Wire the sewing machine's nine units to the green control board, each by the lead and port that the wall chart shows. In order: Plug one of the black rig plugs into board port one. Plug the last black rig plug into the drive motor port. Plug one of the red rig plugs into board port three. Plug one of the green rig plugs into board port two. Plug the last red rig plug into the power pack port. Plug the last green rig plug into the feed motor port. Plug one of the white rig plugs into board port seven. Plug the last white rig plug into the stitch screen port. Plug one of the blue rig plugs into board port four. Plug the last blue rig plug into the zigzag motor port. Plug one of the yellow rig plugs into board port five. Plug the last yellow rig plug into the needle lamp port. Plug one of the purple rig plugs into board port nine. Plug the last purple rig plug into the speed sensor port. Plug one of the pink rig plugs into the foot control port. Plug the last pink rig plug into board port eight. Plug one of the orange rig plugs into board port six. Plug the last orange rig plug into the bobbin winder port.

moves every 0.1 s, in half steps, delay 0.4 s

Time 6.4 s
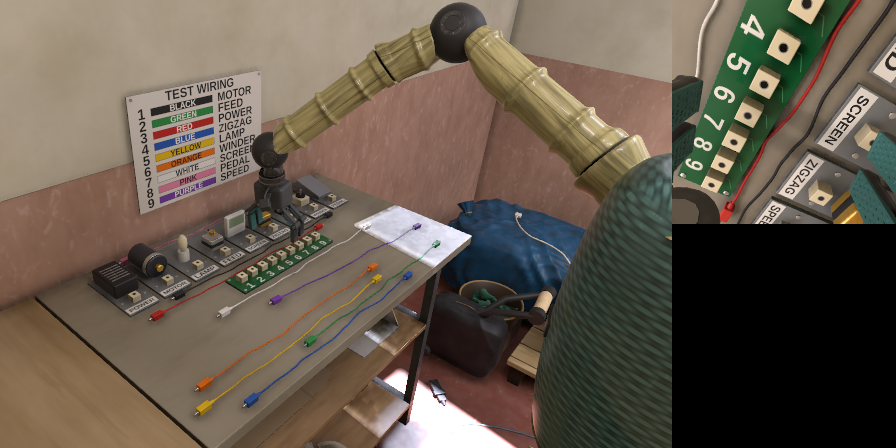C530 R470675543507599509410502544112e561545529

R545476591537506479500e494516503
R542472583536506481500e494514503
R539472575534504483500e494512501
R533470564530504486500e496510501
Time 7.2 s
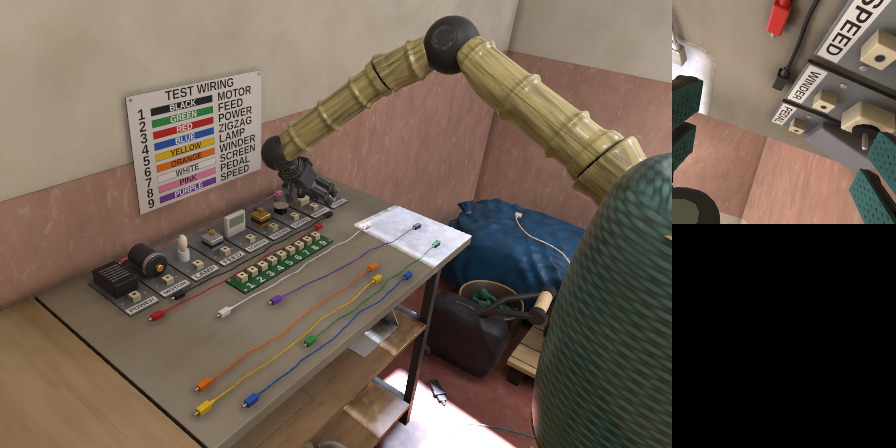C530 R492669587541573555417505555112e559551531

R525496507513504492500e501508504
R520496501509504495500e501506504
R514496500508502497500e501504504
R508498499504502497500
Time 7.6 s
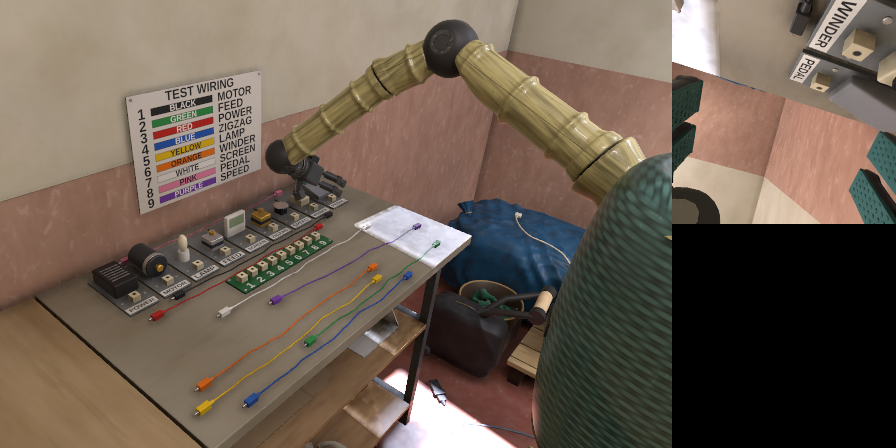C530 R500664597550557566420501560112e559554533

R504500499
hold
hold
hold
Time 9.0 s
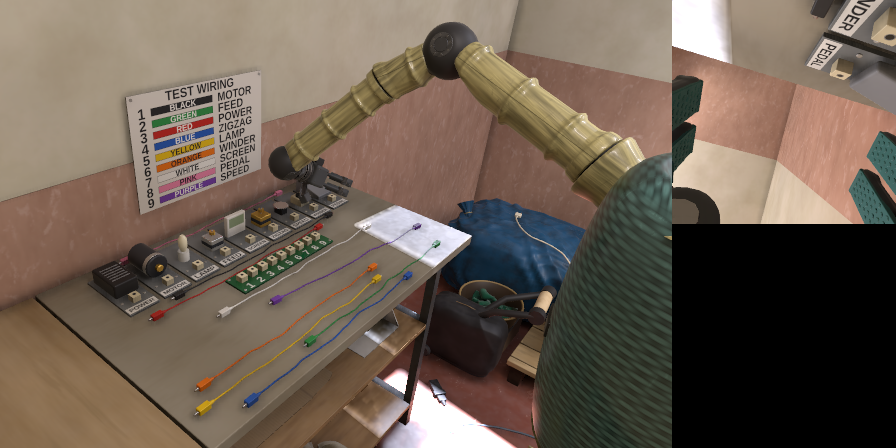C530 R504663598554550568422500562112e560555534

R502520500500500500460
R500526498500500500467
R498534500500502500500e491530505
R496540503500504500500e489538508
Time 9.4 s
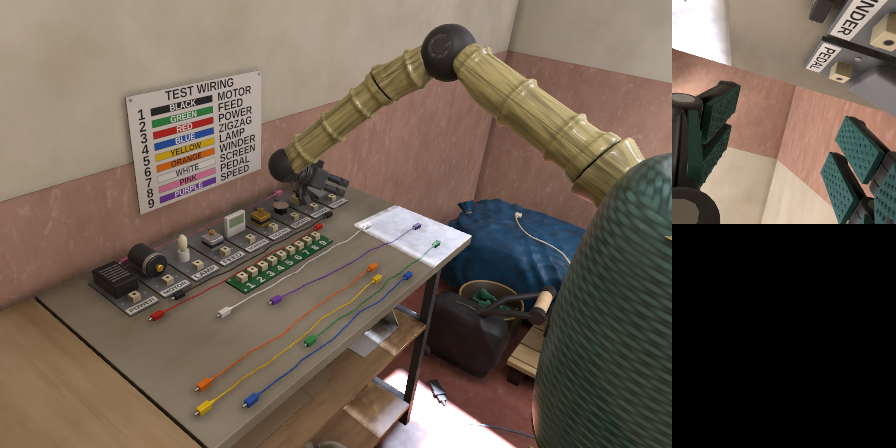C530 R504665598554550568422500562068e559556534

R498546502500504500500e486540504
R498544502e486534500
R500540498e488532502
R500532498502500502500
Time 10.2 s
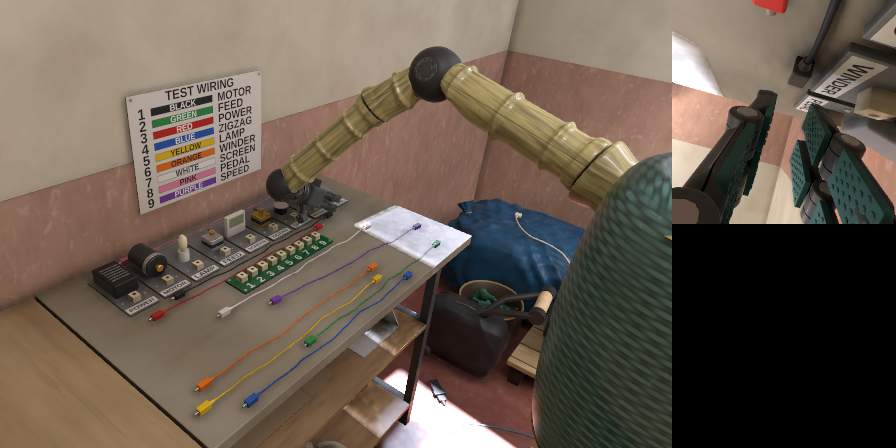C530 R504679599556550567423500564024e554568534

R500500500500500500476
hold
hold
hold
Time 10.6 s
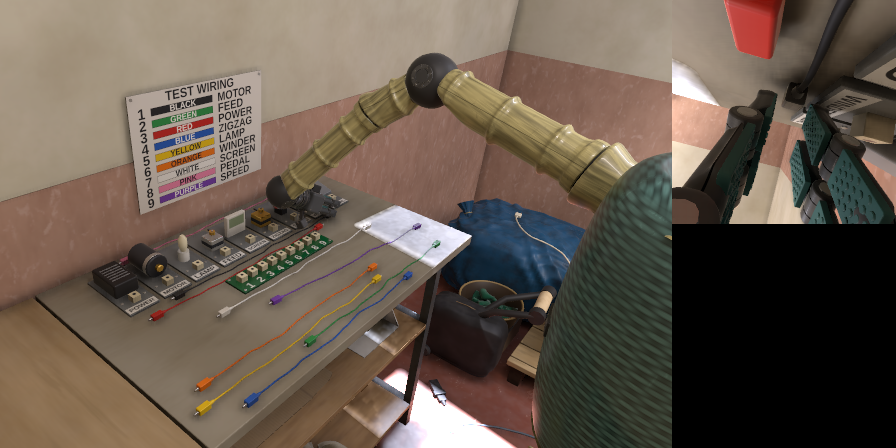C530 R504684598556549567423500564024e553571534

hold
hold
R499478496500502502500
R497458492501502508500
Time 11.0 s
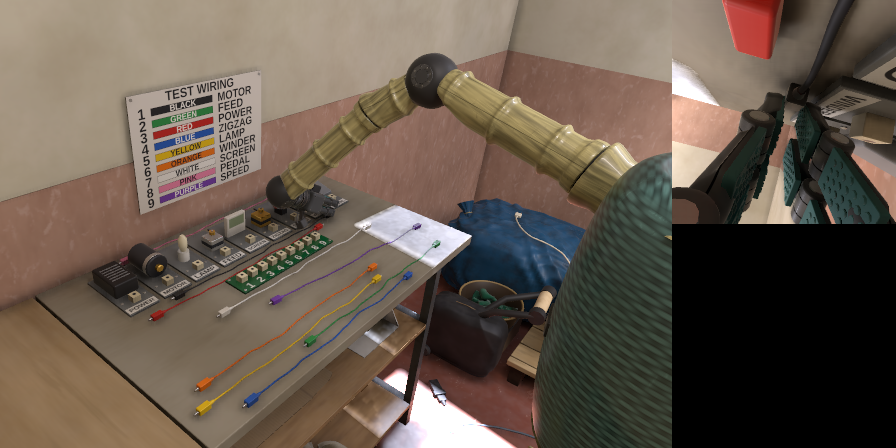C530 R504684598556549567423500564012e553571534

R491450479501506518500e525450505
R487454467502510528500e531448508
R483462464503510534500e531448506
R481470466503512536500e529452504
R483472466503512534500e529456504
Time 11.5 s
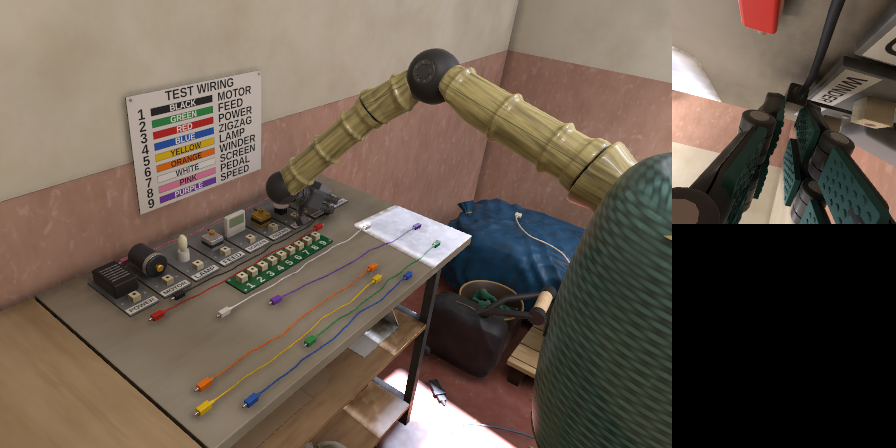C530 R503680598555551567424497565012e554567534

R483470464503510534500e529456504
R482470462503510534500e531458504
R483470464503512534500e531460502
R483472466503512534500e528462500
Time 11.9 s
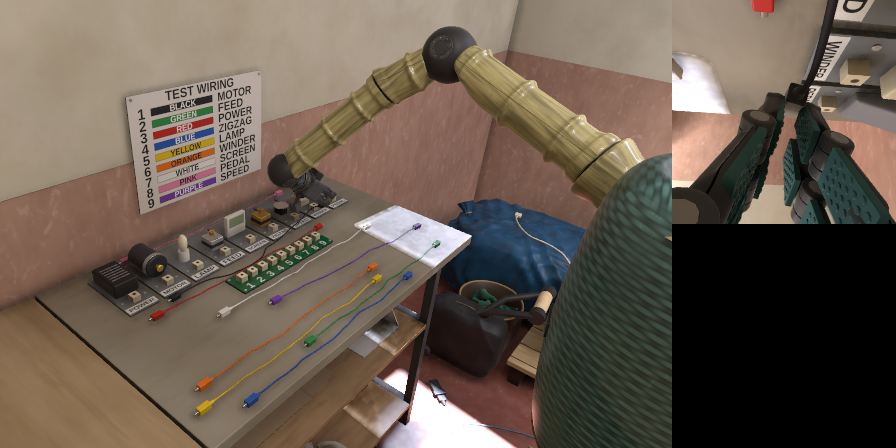C530 R500672591546561564432479570012e561556535

R481470464503510536500e530460500
R481468464503510536500e530462500
R483470464503512534500e528466498
R481470464503512534500e526468496
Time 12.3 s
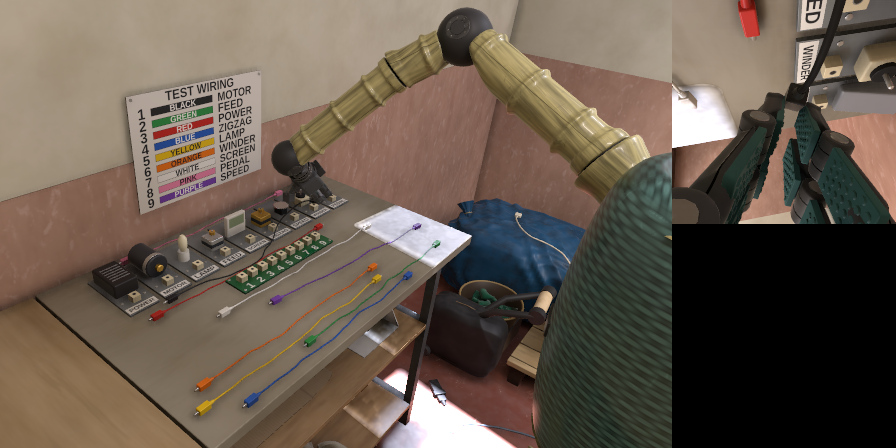C530 R497666584536569562443463574012e567547536

R481472462503512534500e524468497
R480472458501512534500e521470495
R480474456501512534500e521472493
R477476453499514533500e517478494
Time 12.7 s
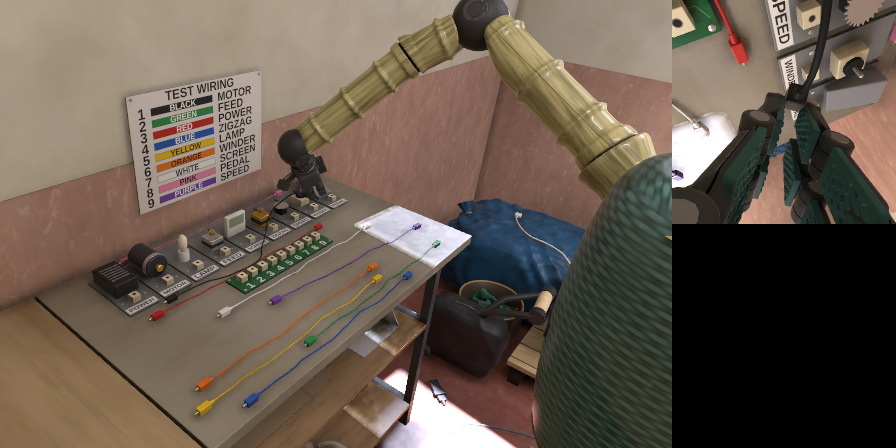C530 R493659576520576562464447577012e573539535

R475478451497514533500e513478494
R472480447495514533500e511482494
R472482443492516531500e507486493
R471486437490516530500e503490493
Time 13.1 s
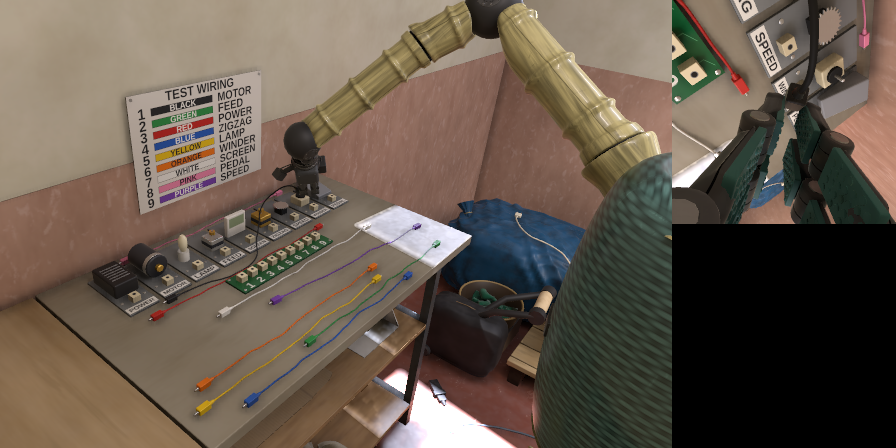C530 R488653567505578562486439578012e578532534

R468490432488516530500e499494494
R466496428484518527500e495500497
R463500424481518525500e494504499
R463502424479516525500e492506499
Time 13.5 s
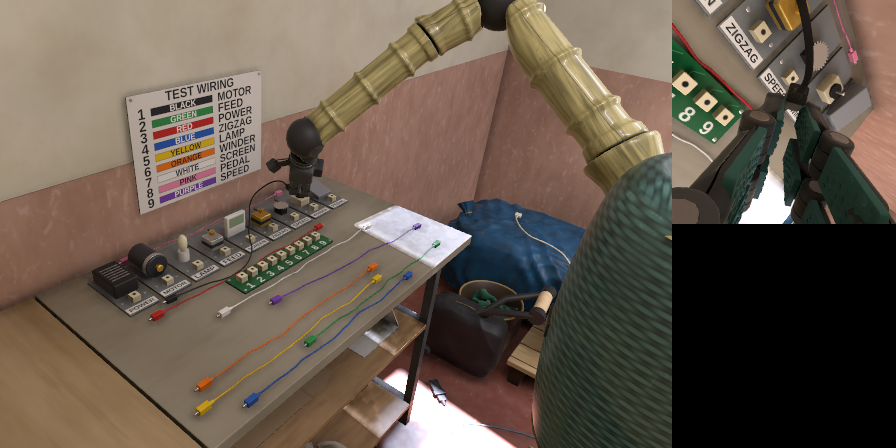C530 R483649556493581559509442581012e580528532

R463502422479516525500e492506497
R463502422479518525500e490506497
R462502421479518525500e485508496
R463506422479516525500e483508494
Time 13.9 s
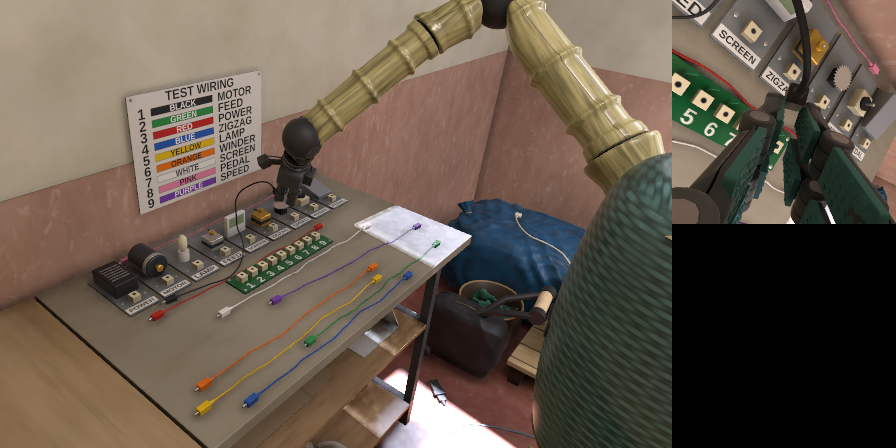C530 R475648540483584551531455584012e579528531

R463514422479516525500e479512493
R465530426479516523500e471520492
R468548434481514521500e465528493
R480562458490508514500e463534495
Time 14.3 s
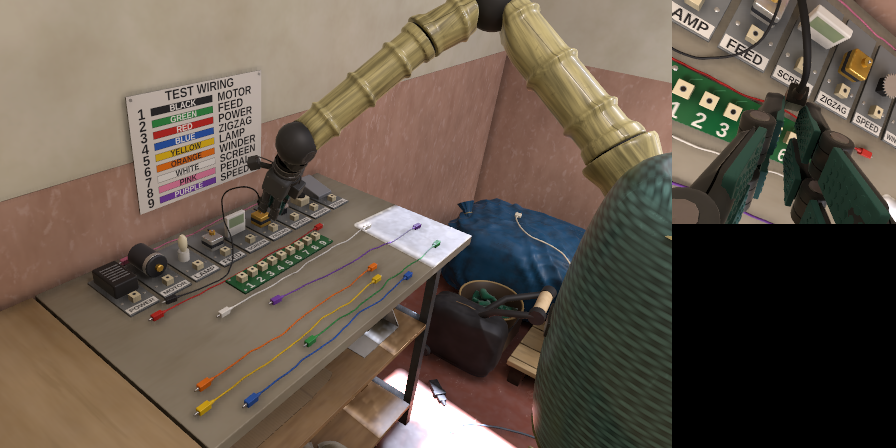C530 R467649523473587541549476584012e576529530

R494568485e468536501
R500554500498500502500e478530503
R500532502e490516501
Re496508501
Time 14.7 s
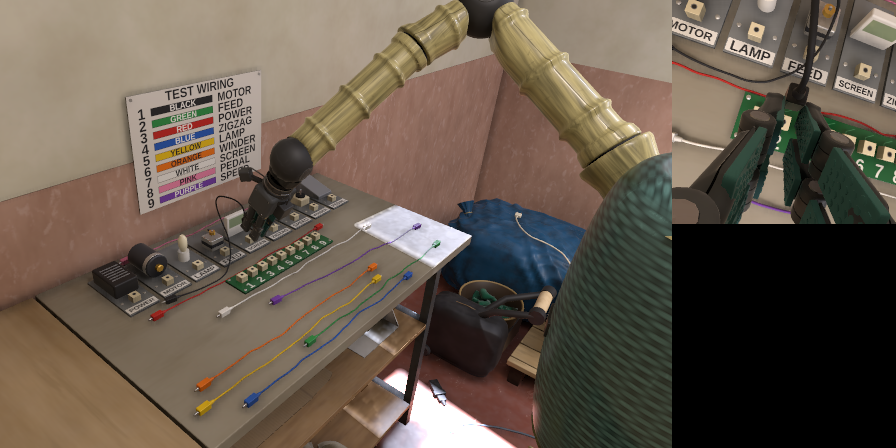C530 R461653509464587533560495580012e569533528

R502502498
hold
hold
hold
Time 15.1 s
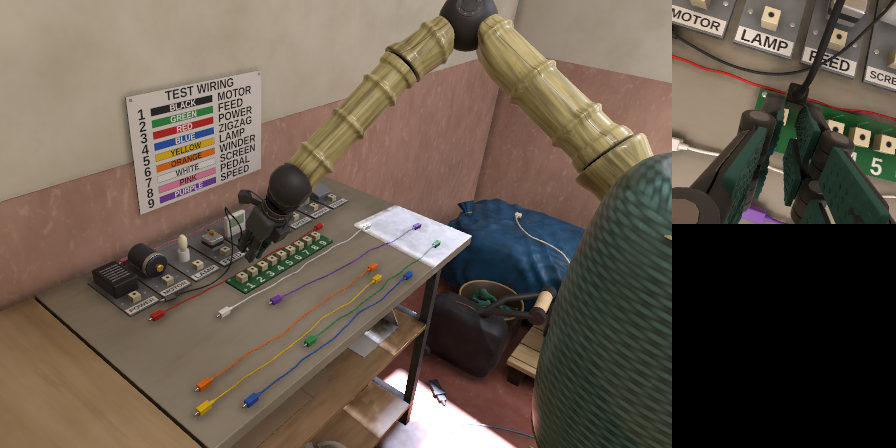C530 R459666506461587531562500578012e564539528

hold
R498522500
R496546501502500500500
R496552501
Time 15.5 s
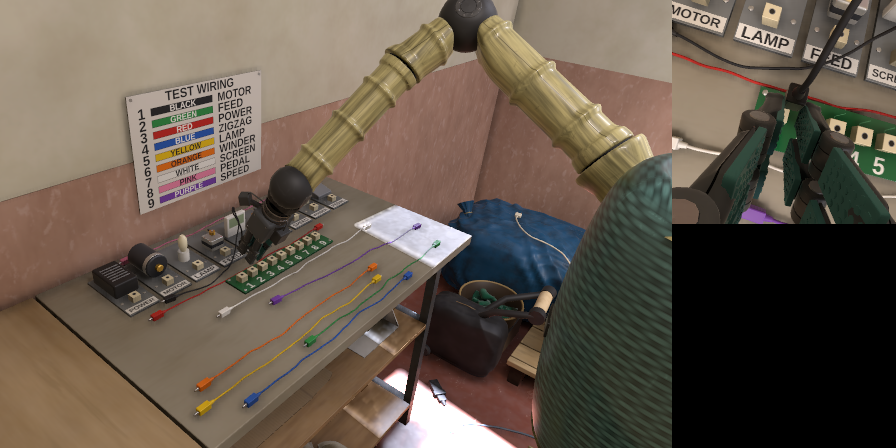C530 R459667505461587531562500578012e564539528

R498544500
R502530500e489524506
R504524499
R500520500
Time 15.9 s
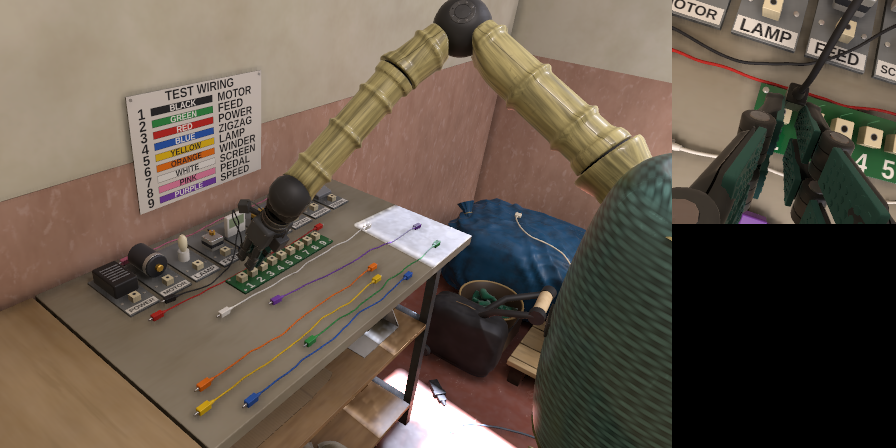C530 R459673505461587531562500578012e562542527

R500516500
R500512498
R502512498
R500512500
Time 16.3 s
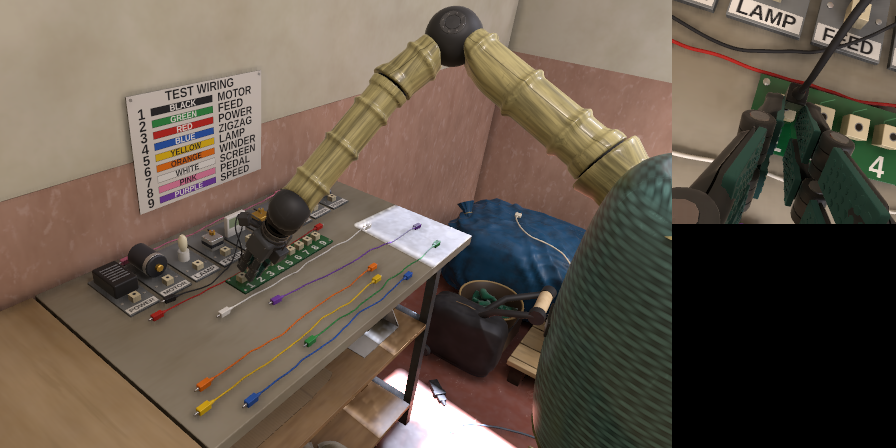C530 R459680506461586532562500578012e559547527

R500512502
R500514500500500498500
R500518502
R500520502
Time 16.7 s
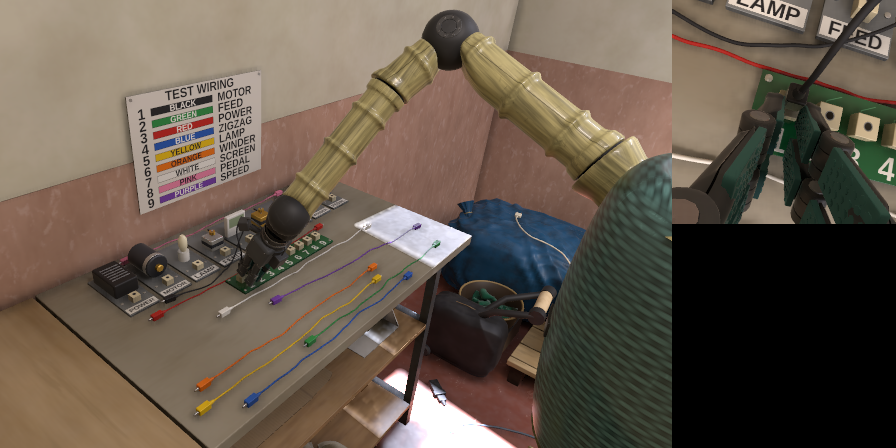C530 R459682506461586532562500578012e557549527

R500524502
hold
hold
hold
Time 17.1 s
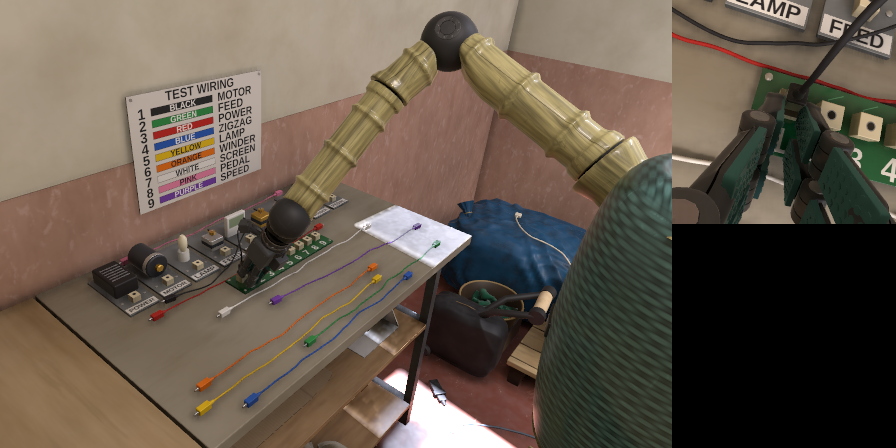C530 R459683505460586532562500578012e556549527

hold
R500506500500500498500
R498498500500500500500
R498496500
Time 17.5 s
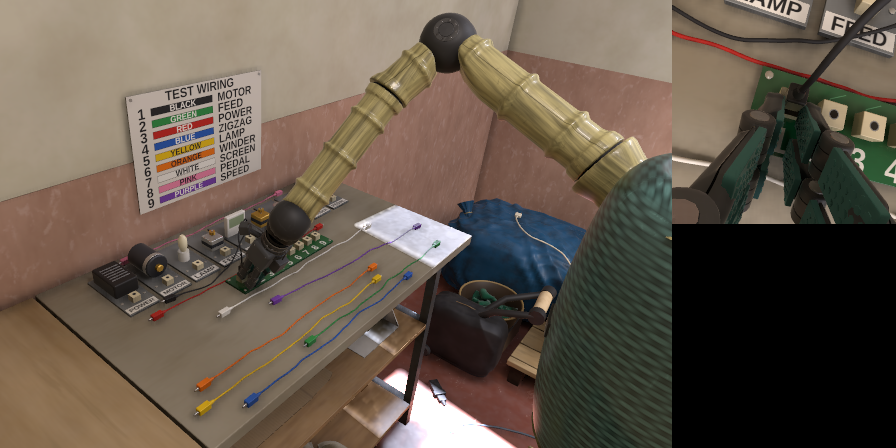C530 R459685506460586532562500578012e556550527

hold
hold
hold
R500500500500500500500
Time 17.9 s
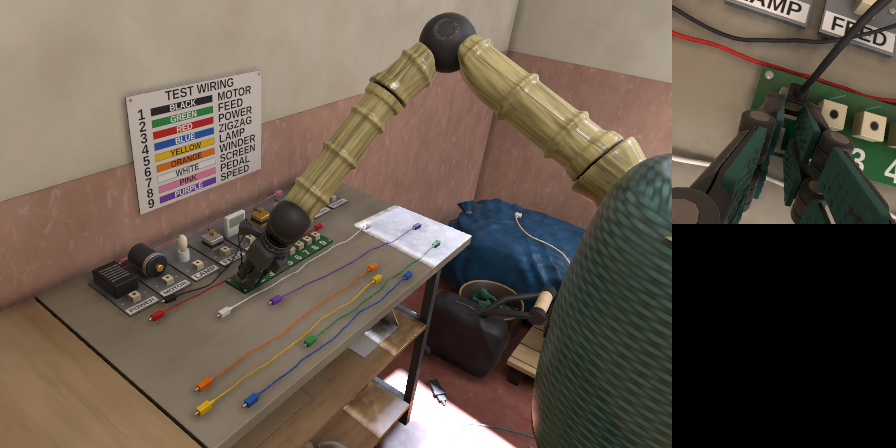C530 R459685506460586532562500578012e556550527

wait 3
R500500500500500500510
R500500500500500500509
hold
hold
R503490495
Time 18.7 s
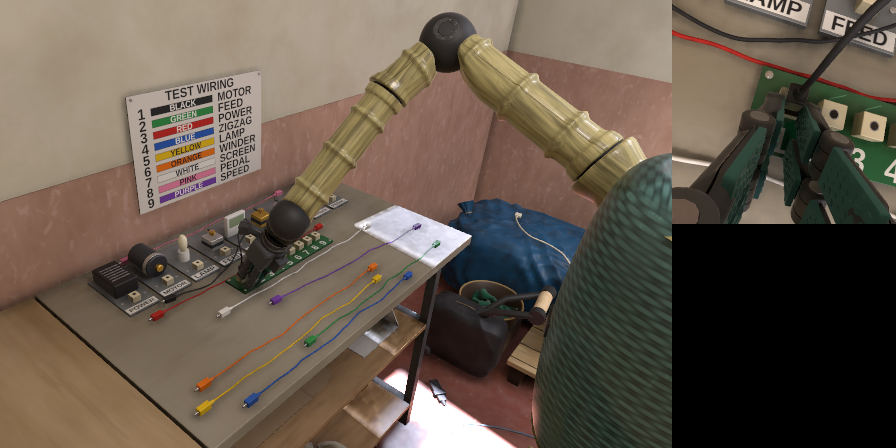C530 R459685506460586532562500578012e556550527

R509470491502500500500
R518446483500500500500
R527426476492504497500e541450506
R529418476481508493503e555454520
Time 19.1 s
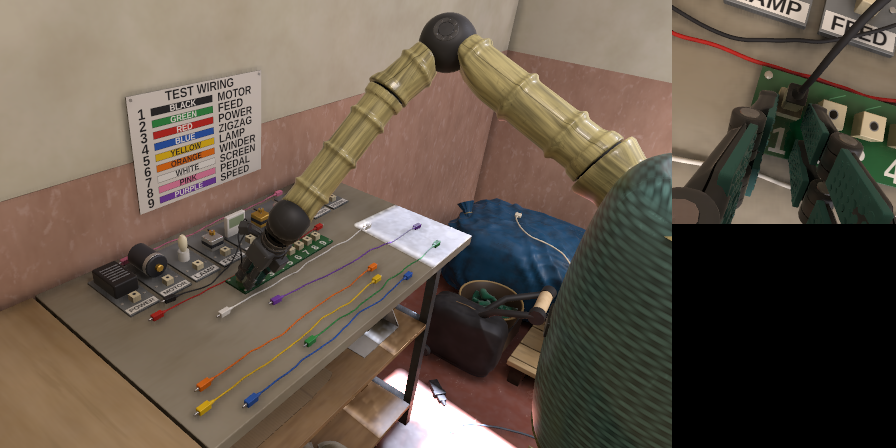C530 R459685506460586532562500578021e556550527

R523428480472512488500e555472531
R518444483468512486505e550494541
R514452484467514484500e545512546
R508454485467514484500e537524547
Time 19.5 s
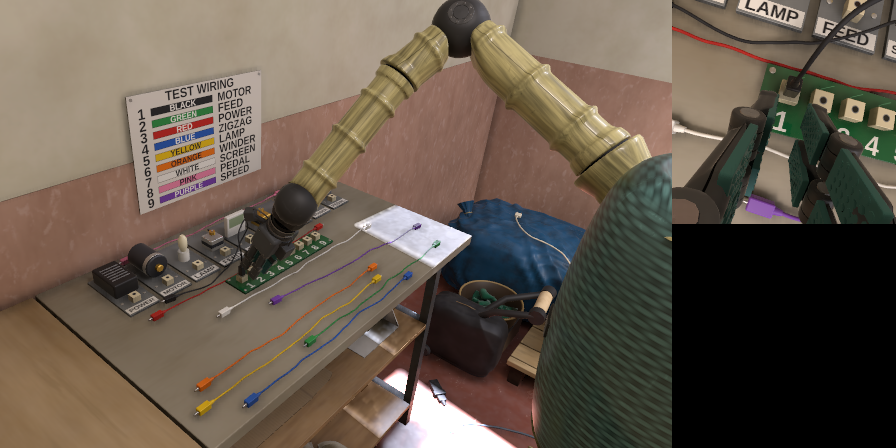C530 R463672502462588529563502577021e561542527

R498460484466514487500
R486466486466514487500
R476474487466514485500
R466478487466514485503
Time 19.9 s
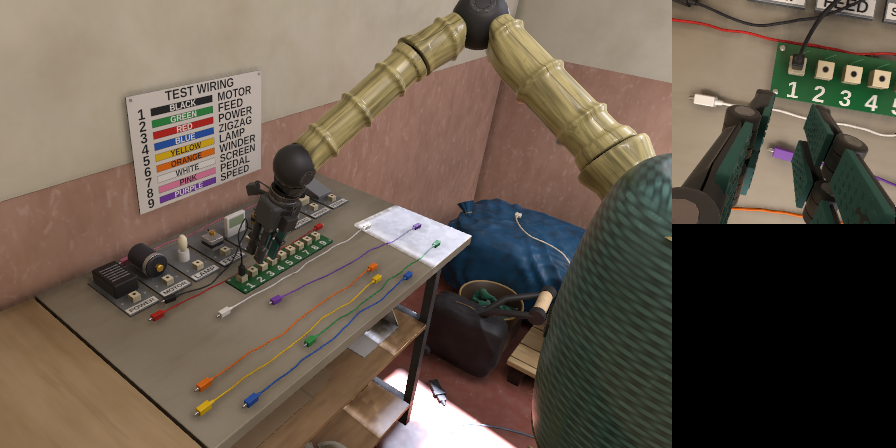C530 R467659498473596512571511569026e572539535

R458484486468514486500e478560515
R452488487468514486500
R448492487468516486500
R444494488466516487500
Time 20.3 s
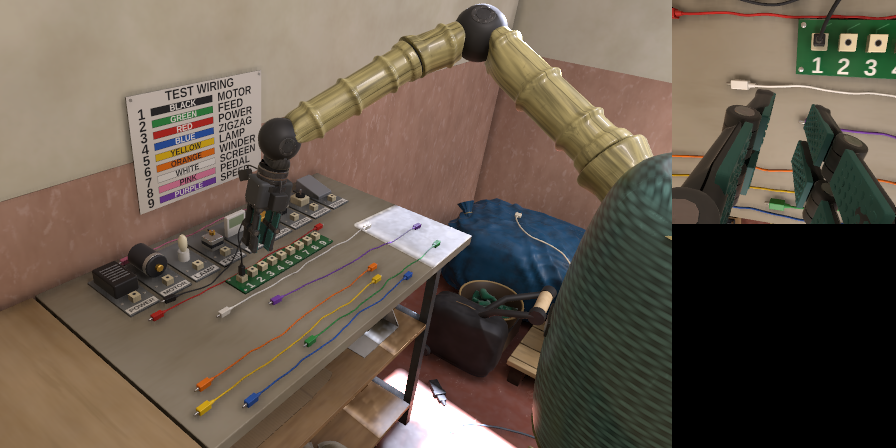C530 R464652495484598489580519557026e575546542

R444496488468514488500
R444498488468514488503
R443498486468514488500e458568488
R445502486468514486510e460574486
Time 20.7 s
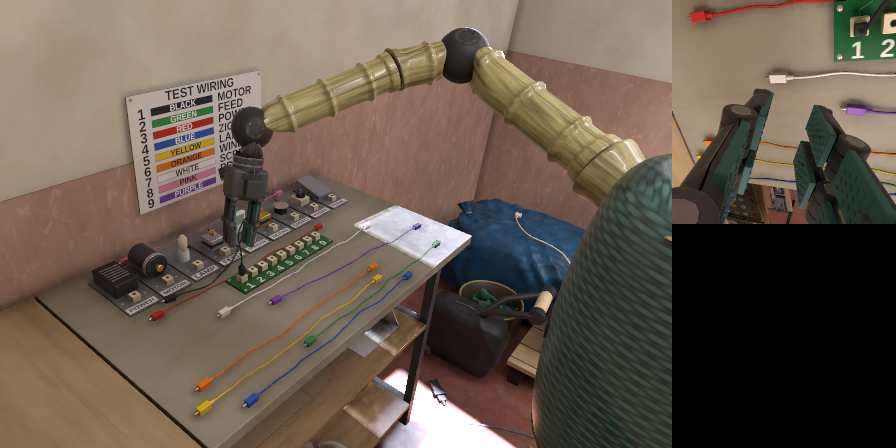C530 R453650492492594467588522543029e569559544

R444504488468516486500
R444508488468516486505
R444508488468514488500
R443512486466514489506
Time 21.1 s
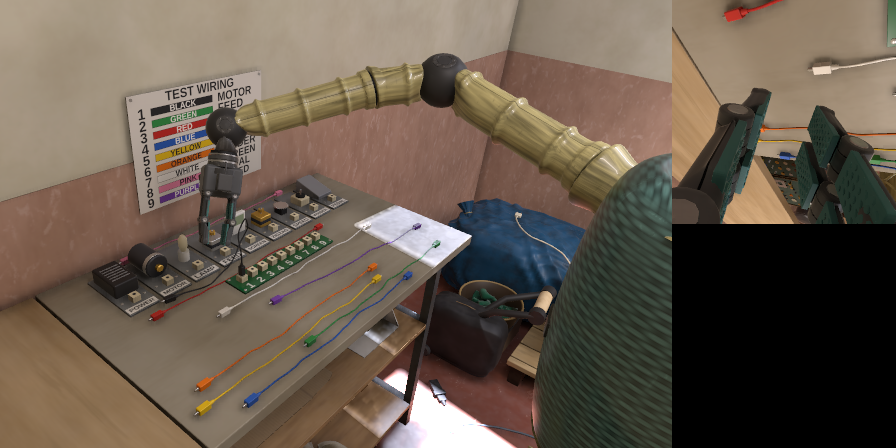C530 R441649489497584446593522528035e560572541

R443520486466516487500
R446538488470514488504
R454564488474512490500
R466582491481510493500
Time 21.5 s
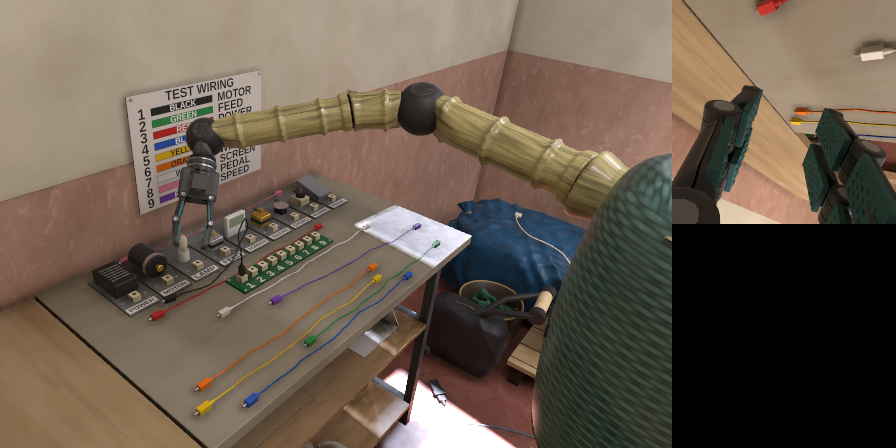C530 R430650487498571430597517515044e550587535

R483586494
R496574499498502498500
R502550498e498536486
R502528498e497522494
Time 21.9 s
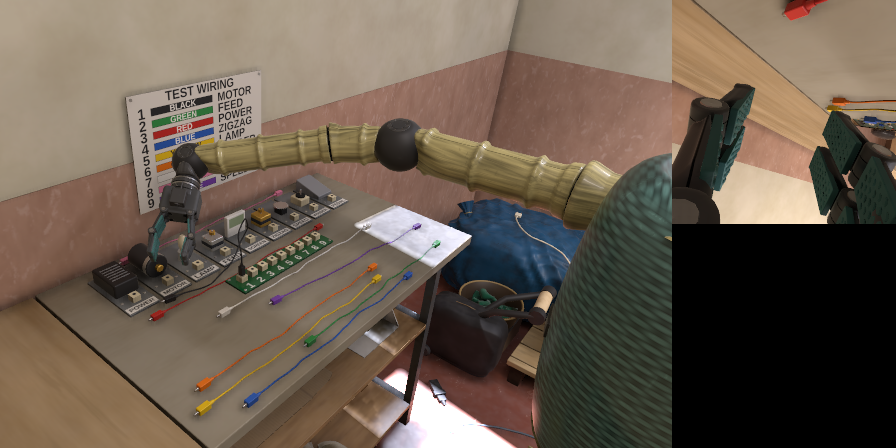C530 R419657484497554416599510503055e539604523

Re502504500
hold
hold
hold
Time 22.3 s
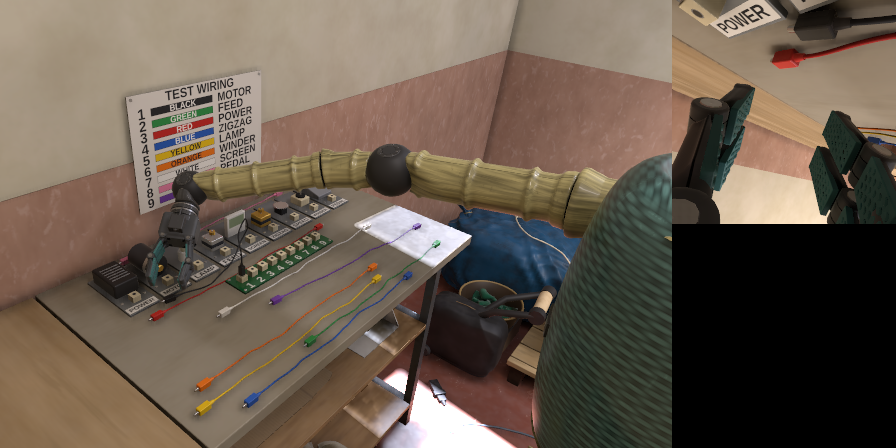C530 R417673483496550413600508500055e535617516

R498500500500506500500
R498500502500516500500
R499498504500524498500
R499498504500530498500
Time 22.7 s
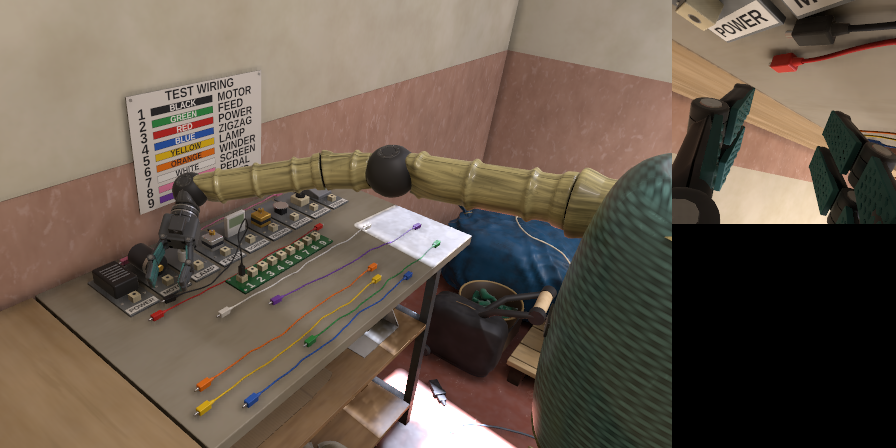C530 R417674483496550414600508500055e535617516

R496498503498534498500
R496498503498536498500e551488561
R499498504498536498500
R499496504500534498500
